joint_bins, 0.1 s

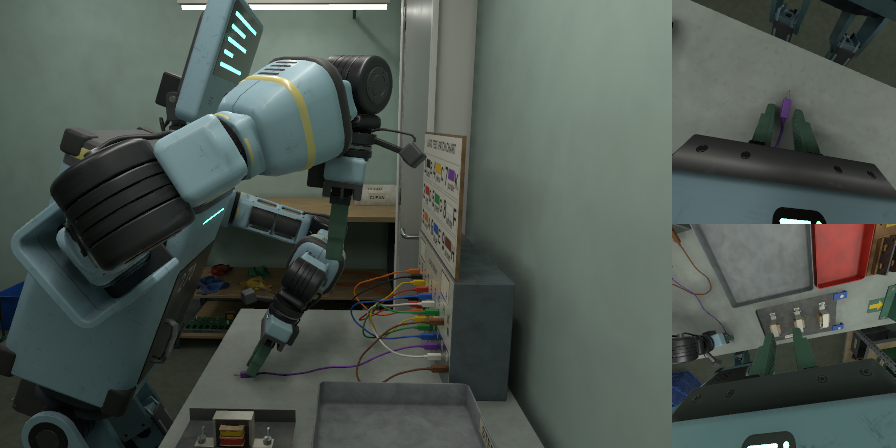R joints 149 61 -96 104 -60 115 -131, 396 -344 349, -12 1 -99, -1 -100 0, 25. L joints 95 11 -96 112 99 -78 -74, 229 -36 24, -50 -7 -87, -12 99 -1, 25. Torso joints 441. Base. Camera 399 -988 508, 0 98 -19, 100 0 0

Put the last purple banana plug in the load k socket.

128 128 128 128 128 128 128 57 127 128 128 128 127 128 128 57 128 128 128 128
